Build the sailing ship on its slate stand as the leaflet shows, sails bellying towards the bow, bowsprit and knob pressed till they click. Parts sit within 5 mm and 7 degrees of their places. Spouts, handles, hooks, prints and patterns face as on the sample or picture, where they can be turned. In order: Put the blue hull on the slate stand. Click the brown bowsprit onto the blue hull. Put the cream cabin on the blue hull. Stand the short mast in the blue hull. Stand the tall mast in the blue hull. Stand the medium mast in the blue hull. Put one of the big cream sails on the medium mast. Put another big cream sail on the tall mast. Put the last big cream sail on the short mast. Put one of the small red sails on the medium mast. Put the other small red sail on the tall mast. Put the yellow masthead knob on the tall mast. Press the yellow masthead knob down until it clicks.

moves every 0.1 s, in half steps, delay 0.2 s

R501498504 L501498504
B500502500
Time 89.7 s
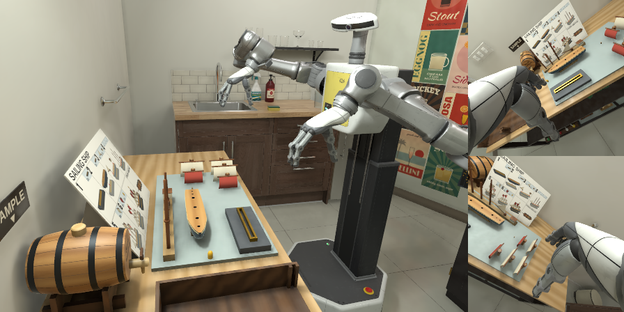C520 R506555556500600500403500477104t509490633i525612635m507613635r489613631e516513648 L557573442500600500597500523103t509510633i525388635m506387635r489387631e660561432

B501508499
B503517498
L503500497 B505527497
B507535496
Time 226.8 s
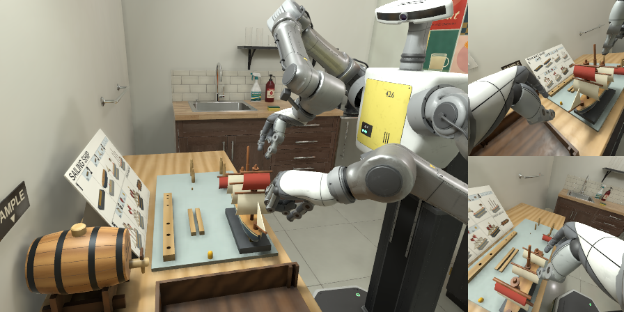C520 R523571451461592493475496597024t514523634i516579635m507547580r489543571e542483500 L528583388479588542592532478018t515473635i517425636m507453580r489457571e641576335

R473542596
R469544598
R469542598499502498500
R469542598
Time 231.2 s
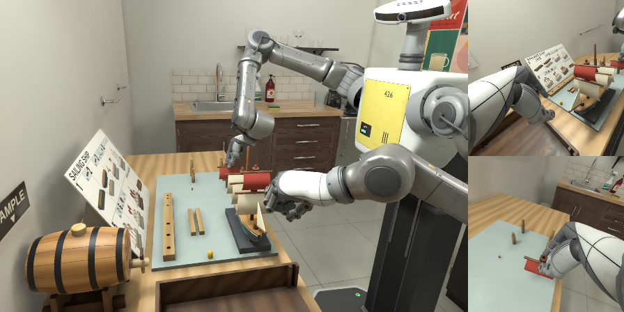C520 R499606521463593492479500598008t516532634i517567635m507547571r489544562e527500555 L528583388479588542592532478018t515473635i517425636m507453580r489457571e641576335

R515420434t500508498r500501499
R515424423t500508498m500501499r499502499
R518426418500502500500t500508498
R519426416t500508498e514464437
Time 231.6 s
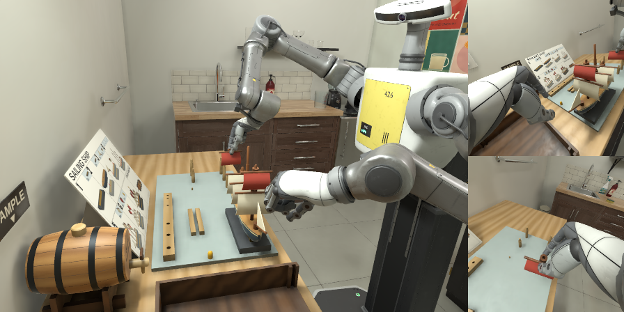C520 R501588510463593492479500598009t516532634i517567635m507548568r489546561e531488552 L528583388479588542592532478018t515473635i517425636m507453580r489457571e641576335

R519428416t500508498e515464434
R519428416501500502500t500508498
R519430417t499508498
R519430416t499508498
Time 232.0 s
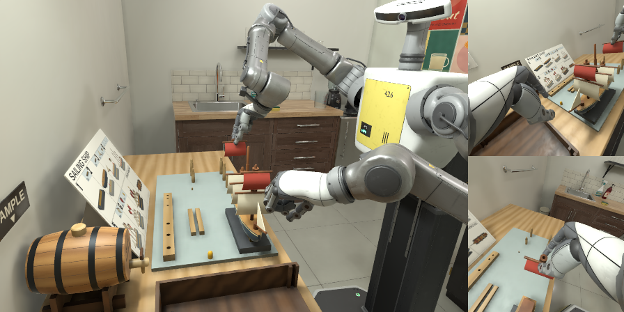C520 R505573492463593493480499598009t516532634i517567635m507548568r488547560e534480540 L528583388479588542592532478018t515473635i517425636m507453580r489457571e641576335

R518430414498500501500t499508498
R518434414498502501500t499508498
R518438409t499508498
R520446408t499508498
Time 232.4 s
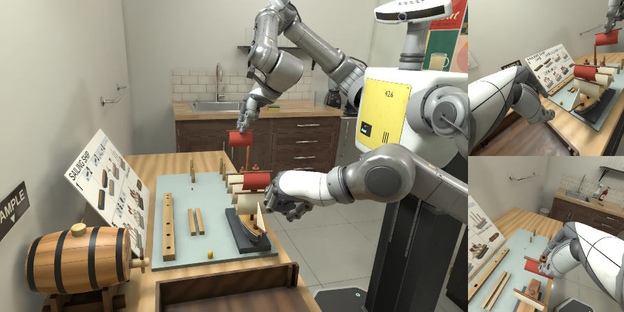C520 R509559473463593494481499598009t516532634i517567635m507548568r488547560e539475527 L528583388479588542592532478018t515473635i517425636m507453580r489457571e641576335

R521470410t499509498
R518496420499500503500t499509498
R512528448t499508498e508524437
R507548478t499508498
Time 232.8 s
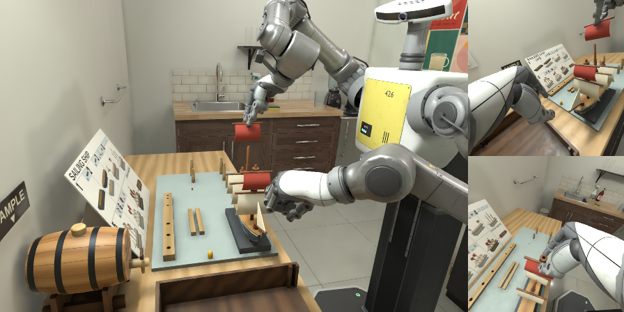C520 R513550454463593494481499598009t516532634i517567635m507548568r488547560e543473511 L528583388479588542592532478018t515473635i517425636m507453580r489457571e641576335

R503552497t499509498
R501544504t499509498
R501524504500500500500t499509498
Rt499509497
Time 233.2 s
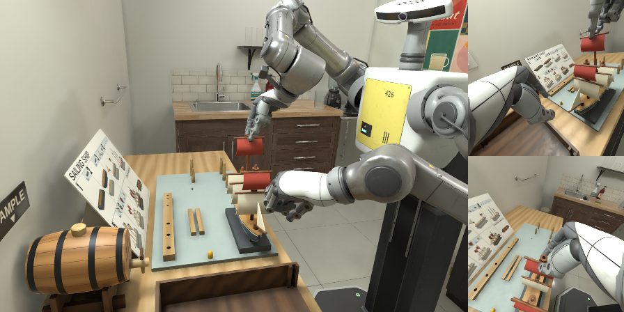C520 R514559448462592494482499598009t516532634i517567635m507548568r488547560e544478502 L528583388479588542592532478018t515473635i517425636m507453580r489457571e641576335

Rt499509497
R503498503t499508497
Rt499508498
Rt499508498
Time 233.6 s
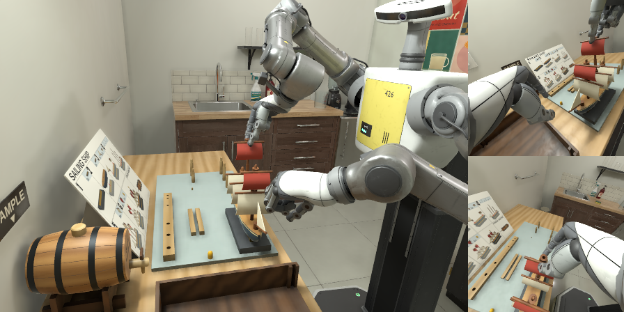C520 R514561448462592494482498598009t516533634i517567635m507548568r488547560e543480501 L528583388479588542592532478018t515473635i517425636m507453580r489457571e641576335

Rt499509498
Rt499509498
Rt498509498
R503502501500502500500t498508498
R503508501499504498500t498508498
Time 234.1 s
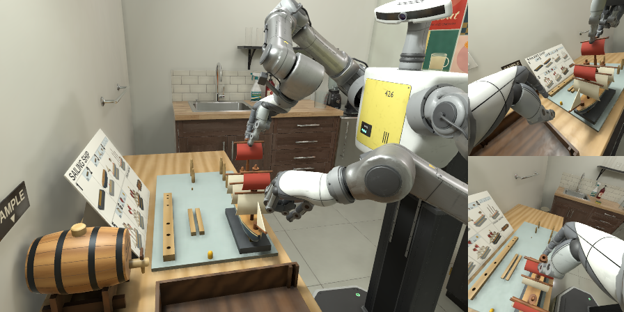C520 R514562449462592494482499598009t516532634i517567635m507548568r488547560e543480502 L528583388479588542592532478018t515473635i517425636m507453580r489457571e641576335

R503512503t498509498
R503512503t498509498
R503516503t498509498
R501522504t498509498
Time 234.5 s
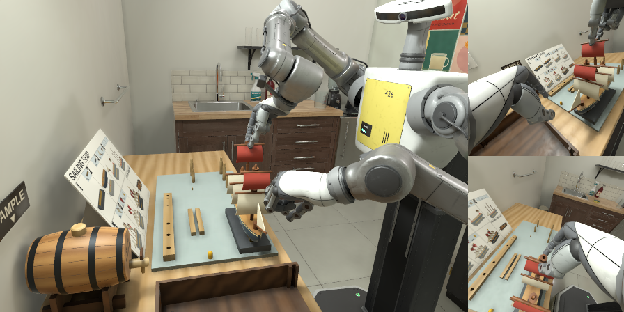C520 R514564448463593495483499599009t516532634i517567635m507548568r488547560e542482501 L528583388479588542592532478018t515473635i517425636m507453580r489457571e641576335

R501526504t498509498
R501528502t498509498
R503528501t498509497
R503528503t498509497
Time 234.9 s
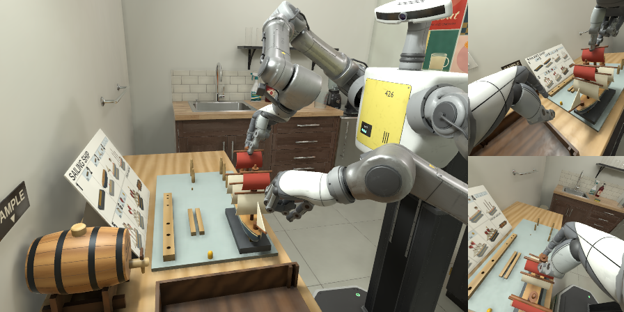C520 R514568448463593495483499599009t516532634i517567635m507548568r488547560e541484500 L528583388479588542592532478018t515473635i517425636m507453580r489457571e641576335

R503526503t498509497
R503522503503500501500t498508498
R503516501505500502500t498508498
R504510499508500503500t498508498
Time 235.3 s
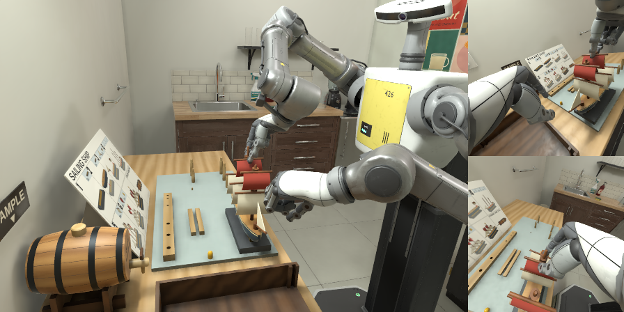C520 R514575448463593495483499599009t516533634i517567635m507548568r488547560e540488498 L528583388479588542592532478018t515473635i517425636m507453580r489457571e641576335

R503504501507500502500t498509498
Rt498509498
R501498504t498509498
Rt498509498
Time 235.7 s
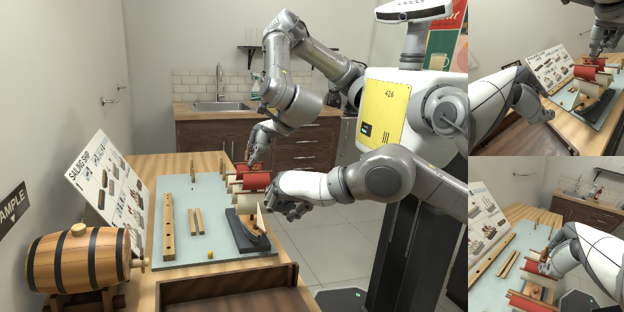C520 R514577448461592500483494598009t516532634i517567635m507548568r488547560e541490495 L528583388479588542592532478018t515473635i517425636m507453580r489457571e641576335

Rt498509498
Rt497509498
Rt497509497
Rt497509497
Rt498506498i501494498
Rt499502500i500498500
